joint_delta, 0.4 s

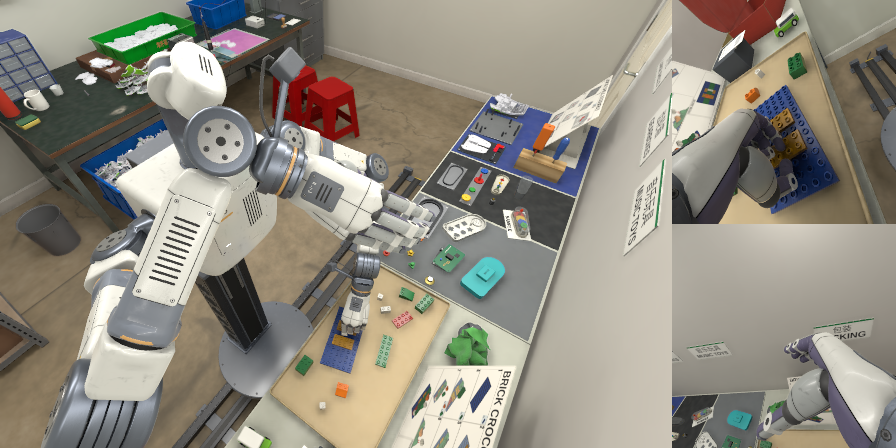R joints 112 29 -53 105 -105 88 -71, 484 7 725, 21 75 -62, 97 -24 4, 96, tips 15 -12 123, 21 106 124, 4 106 125, -13 107 122, -28 104 102. L joints 34 48 -76 108 57 -38 -17, 383 94 15, 0 -1 -100, -29 96 -1, 5, tips 18 -32 106, 18 -61 108, 7 -44 74, -10 -41 66, -22 -39 59. Torso joints 803. Base. Camera 610 -298 1052, -37 53 -77, 82 57 0

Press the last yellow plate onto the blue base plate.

R499501500499500499498500 L502497500499498495502505t500500500i499492504m500500500r500500500l500500500 B500500500
